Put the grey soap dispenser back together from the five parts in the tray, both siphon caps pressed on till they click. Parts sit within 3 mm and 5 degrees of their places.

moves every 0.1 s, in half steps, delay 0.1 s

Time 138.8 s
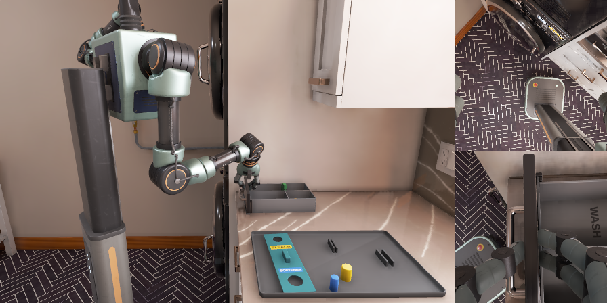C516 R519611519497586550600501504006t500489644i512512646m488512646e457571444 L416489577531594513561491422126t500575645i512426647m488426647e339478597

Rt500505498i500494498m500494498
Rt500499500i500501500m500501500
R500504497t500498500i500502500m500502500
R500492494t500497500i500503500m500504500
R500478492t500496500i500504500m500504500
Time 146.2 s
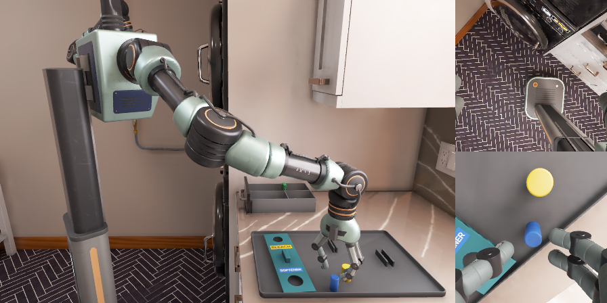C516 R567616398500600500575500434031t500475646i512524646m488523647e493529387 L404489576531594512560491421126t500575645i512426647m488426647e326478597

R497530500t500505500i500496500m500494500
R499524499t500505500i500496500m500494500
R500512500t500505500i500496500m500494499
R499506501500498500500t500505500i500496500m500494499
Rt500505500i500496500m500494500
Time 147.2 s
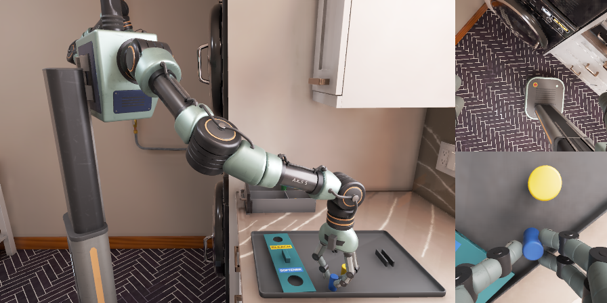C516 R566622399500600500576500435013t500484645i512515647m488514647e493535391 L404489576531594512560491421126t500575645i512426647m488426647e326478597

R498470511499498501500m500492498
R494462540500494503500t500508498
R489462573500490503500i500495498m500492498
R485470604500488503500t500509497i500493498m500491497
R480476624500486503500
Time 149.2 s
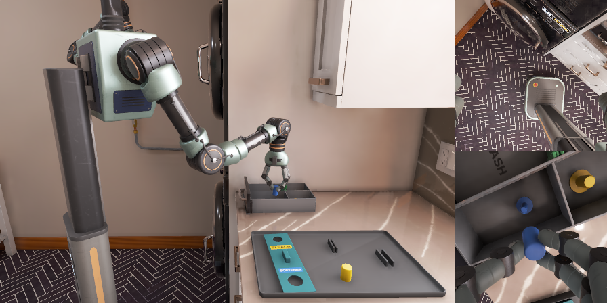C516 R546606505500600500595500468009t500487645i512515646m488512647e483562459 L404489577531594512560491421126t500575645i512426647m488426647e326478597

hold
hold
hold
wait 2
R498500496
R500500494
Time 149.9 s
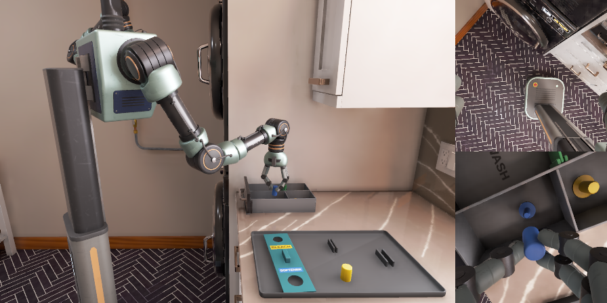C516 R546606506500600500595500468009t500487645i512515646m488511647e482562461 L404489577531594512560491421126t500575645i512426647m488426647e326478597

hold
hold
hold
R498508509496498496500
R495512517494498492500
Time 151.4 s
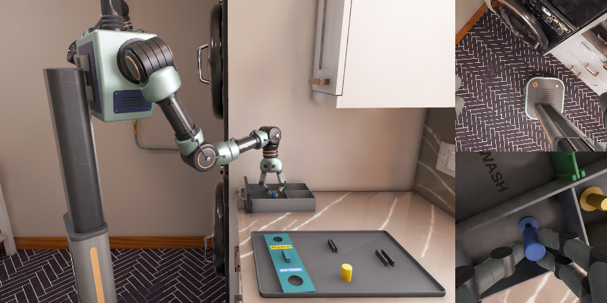C516 R545615511509599492594489468009t500487645i512515646m488511647e477562468 L404489577531594512560491421126t500575645i512426647m488426647e326478597

R500532497
R500520497
R500510497
hold
hold
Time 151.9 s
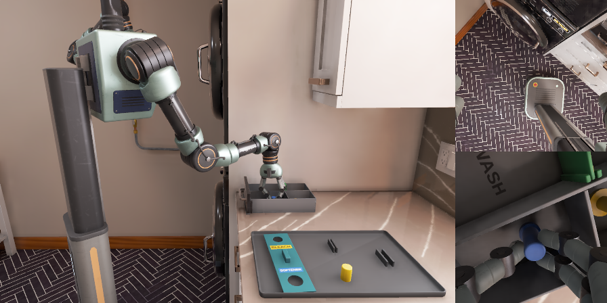C516 R545621511509599493594489469008t500487645i512515646m488511647e477562467 L404489577531594512560491421126t500575645i512426647m488426647e326478597

hold
R499506499t500508497i500493498m500490496
Rt500503499i500498499m500497499
Rt500499500i500501500m500501500
R499502499t500498500i500502500m500502500
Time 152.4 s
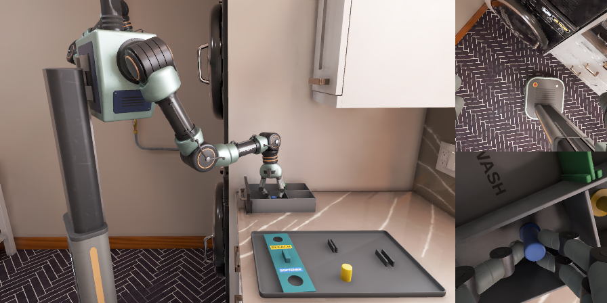C516 R545621511509599493594489468010t500487645i512515646m488512647e477562467 L404489577531594512560491421126t500575645i512426647m488426647e326478597

R499488499t500497500i500503500m500503500
R501470496t500496500i500504500m500504500
R506456484504500496500t500487500i500513500m500515500
R512452465505502491500t500486500i500513500m500515500
R523460432509502481500i500509500
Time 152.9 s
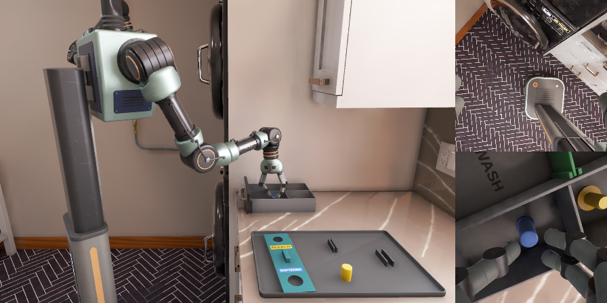C516 R546614509511599494594488468027t500478645i512523646m488521647e477563466 L404489577531594512560491421126t500575645i512426647m488426647e326478597

R534470407514504472500
R542484387518504465500
R545490380516504461500
R544498376512504462500
R544502376508504470500
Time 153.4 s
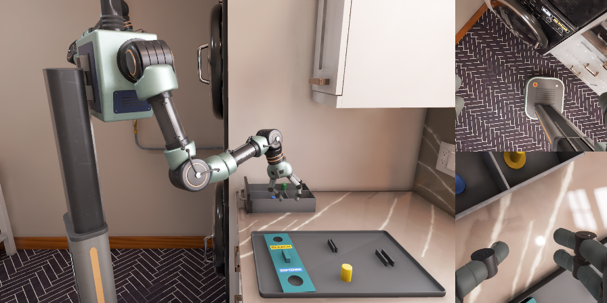C516 R557608483538592505586466462042t500470645i512529646m488529647e473567437 L404489576531594512560491421126t500575645i512426647m488426647e326478597

R543508380503508481500
R543510380498510490500
R542512377496512504500
R541510376494516516500
R539508374493518529500
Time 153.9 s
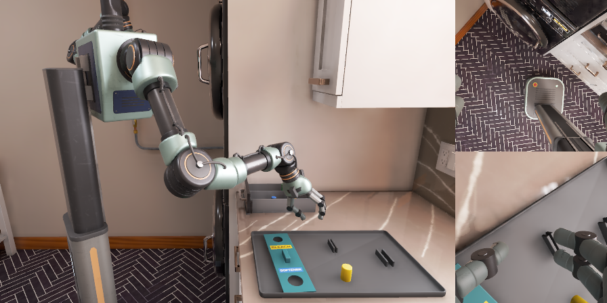C516 R568609452546589502580459455042t500470645i512529646m488530647e478554402 L404489576531594512560491421126t500575645i512426647m488426647e326478597

R536508372495520539500
R532506373500522545500
R528504375503524545500
R523506390508522539500
R516510410509516529500
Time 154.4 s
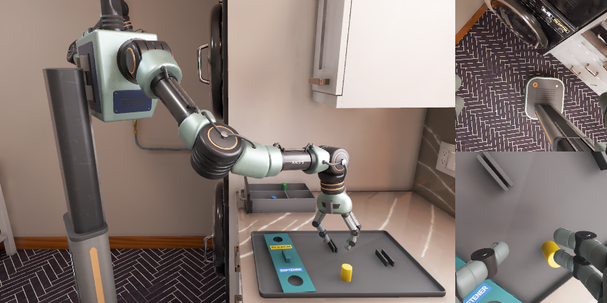C516 R577611419512599496579488440042t500470645i512529646m488530647e494539396 L404489576531594512560491421126t500575645i512426647m488426647e326478597

R509512439508510518500
R502512467503506508500
R498508487
hold
R499502499500500500500
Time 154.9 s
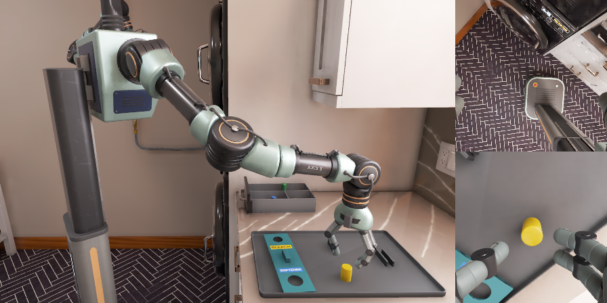C516 R578613408500600500576500435042t500470645i512529646m488530647e501537401 L404489576531594512560491421126t500575645i512426647m488426647e326478597

hold
hold
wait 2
R499500501
R497500503
hold
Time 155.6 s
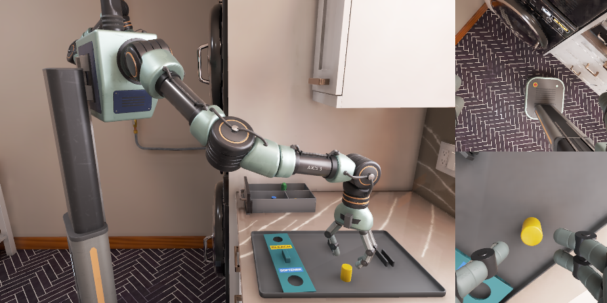C516 R578613407500600500576500435042t500470645i512529646m488530647e501537401 L404489576531594512560491421126t500575645i512426647m488426647e326478597

hold
hold
R499512499t500504500i500496500m500495500
R497524500
R499534501t500504500i500496500m500495500
R500536500t500504500i500496500m500495500
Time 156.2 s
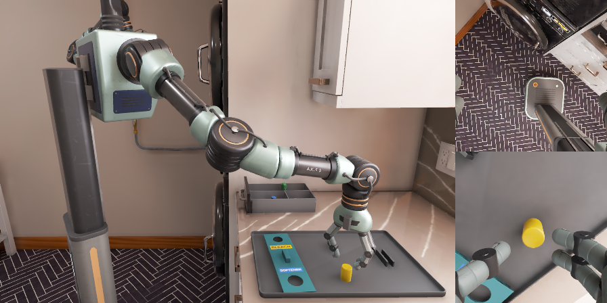C516 R578615408500600500576500435037t500472645i512527646m488527647e501538402 L404489576531594512560491421126t500575645i512426647m488426647e326478597

R500532500t500504501i500496501m500495500
R497524500t500504501i500496501m500495500
R499512499t500505500i500495500m500495500
Rt500506500i500494500m500495500
Rt500506500i500494500m500495500
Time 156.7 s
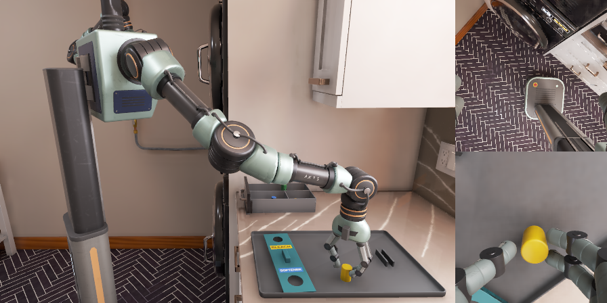C516 R578622408500600500576500435026t500478646i512522647m488520647e502540406 L404489576531594512560491421126t500575645i512426647m488426647e326478597

Rt500505500i500494500m500495500
R499500501t500502499i500499499m500499499
R497488503t500506497i500496498m500496498
R499474510500496500500t500511495i500492497m500492497
R499464531499484501500t500514494i500489496m500490496
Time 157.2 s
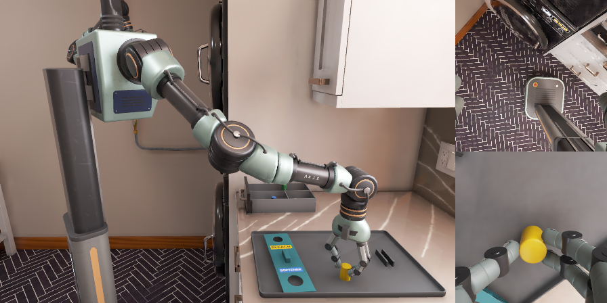C516 R578621408500600500576500435019t500482646i512518647m488517647e502540406 L404489576531594512560491421126t500575645i512426647m488426647e326478597

R498462560500474503500
R495466590500462503500t500512496
R494472612500452503500
R491478621501448501500m500491497
R490480628501446501500
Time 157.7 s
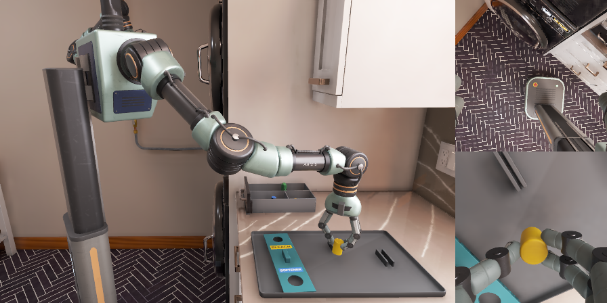C516 R577612426498600499590501457016t500483645i512517646m488516646e502542409 L404489576531594512560491421126t500575645i512426647m488426647e326478597

R490484625501446501500
R489486624503448500500
R487486625501448499500
R485486626501448499500
R485488626500448500500
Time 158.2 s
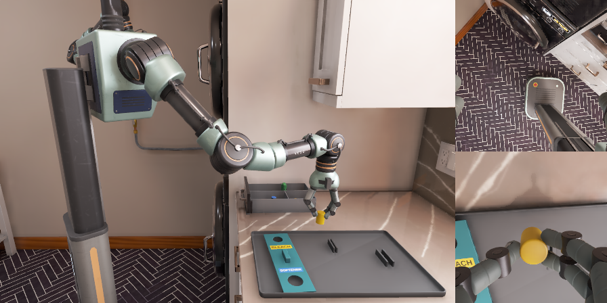C516 R575607459498600500600502504016t500483645i512517646m488516646e502550428 L404489576531594512560491421126t500575645i512426647m488426647e326478597

R484490623500448500500
R483490624501448499500
R483494621501450499500
R483500606501456499500
R485504592501462499500
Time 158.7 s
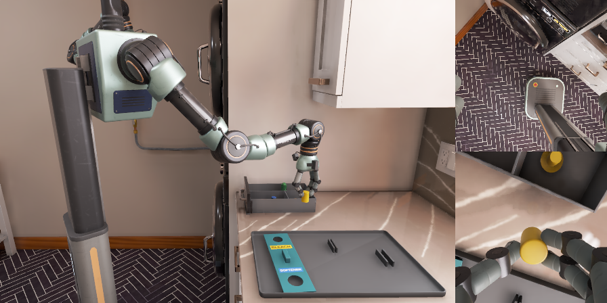C516 R571604491499600500587501549016t500483645i512517646m488516646e501551453 L404489577531594512560491421126t500575645i512426647m488426647e326478597

R489510557501474499500
R493512532501486499500
R496510510
hold
R500502497500500500500
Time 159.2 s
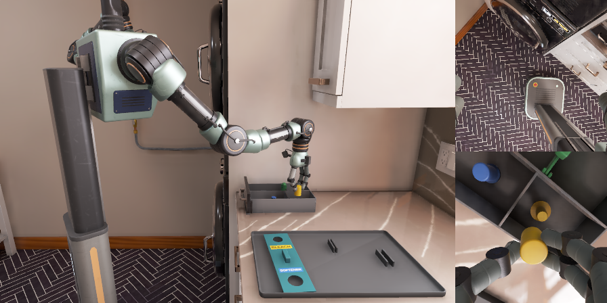C516 R568606506500600500575500566016t500483645i512517646m488516646e500549465 L404489577531594512560491421126t500575645i512426647m488426647e326478597

hold
hold
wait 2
R498500496
hold
hold
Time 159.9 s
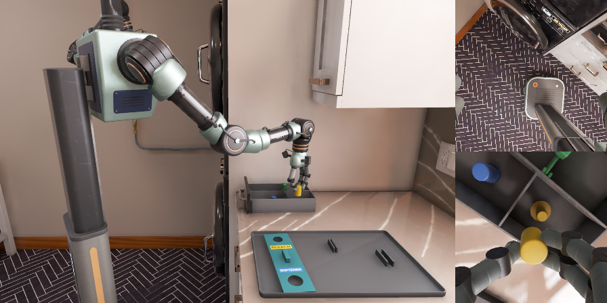C516 R568606506500600500575500566016t500483645i512517646m488516646e500549465 L404489577531594512560491421126t500575645i512426647m488426647e326478597

hold
R499506507501500501500
R499510516503500503500
R500512521504498501500
R498512520504498501500
R498512514
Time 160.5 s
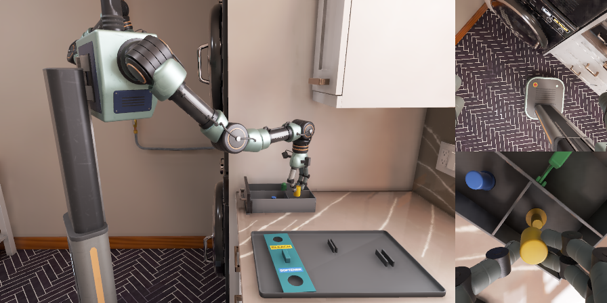C516 R568608509499600502575500566016t500483645i512517646m488516646e501548466 L404489577531594512560491421126t500575645i512426647m488426647e326478597

R498512509501500501500
R497518503
R499520499
R499522499
R499524499
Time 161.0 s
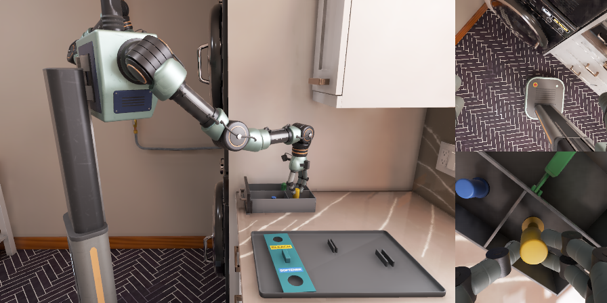C516 R568612511498600503575500566016t500483645i512517646m488516646e502546468 L404489577531594512560491421126t500575645i512426647m488426647e326478597

R499528499
R500536497
R500530497
R499522499
hold
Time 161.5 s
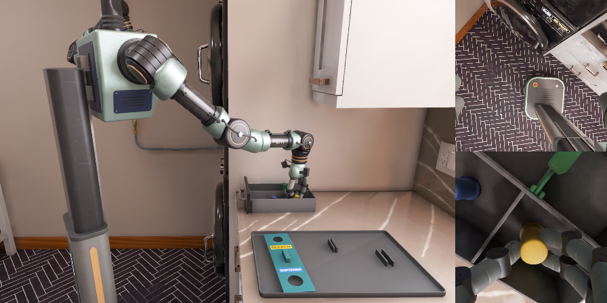C516 R568620511498600503575500566016t500483645i512517646m488516646e503545469 L404489577531594512560491421126t500575645i512426647m488426647e326478597

R499504499
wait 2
R500502497t500506498i500495498m500496499
R500504497t500499500i500499500m500499500
Rt500498500i500502500m500502500
R497500497t500497500i500503500m500503500
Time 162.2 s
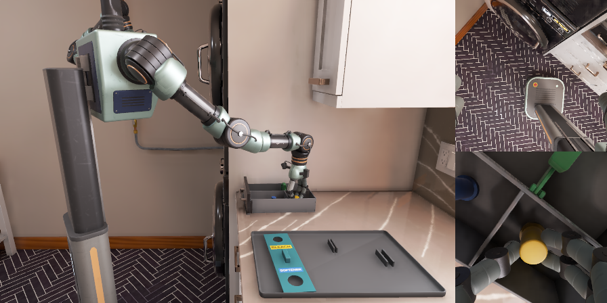C516 R568620511498600503575499566018t500482645i512517646m488516646e503544470 L404489577531594512560491421126t500575645i512426647m488426647e326478597

R497490497t500497500i500504500m500504500
R499480499
R500472500497500497500i500502500
R499472501496500496500
R499478501494500498500t500499500m500501500
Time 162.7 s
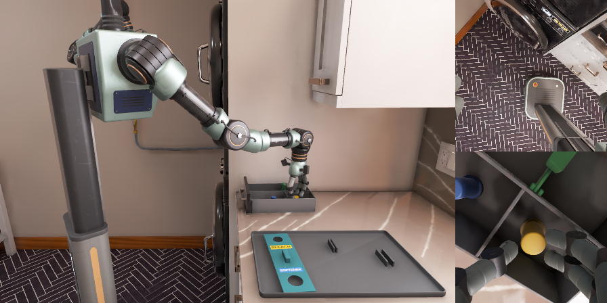C516 R568616511499600502575500566025t500479645i512521646m488520646e502546469 L404489577531594512560491421126t500575645i512426647m488426647e326478597

R500486500
R500492500500500500500
hold
hold
hold
